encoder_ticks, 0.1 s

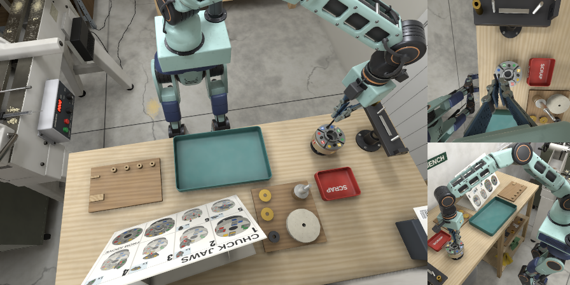R joints -28 47 36 73 -28 68 -41, 427 447 171, 0 0 -100, 96 28 0, 4. Torso joints 415. Base. Camera 740 9 809, -41 5 -91, 16 99 -2
1732,2587,2460,2882,1727,2825,1582,4,415,0,0,2048

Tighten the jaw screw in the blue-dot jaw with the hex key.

1701,2573,2407,2881,1765,2816,1878,0,413,0,0,2048
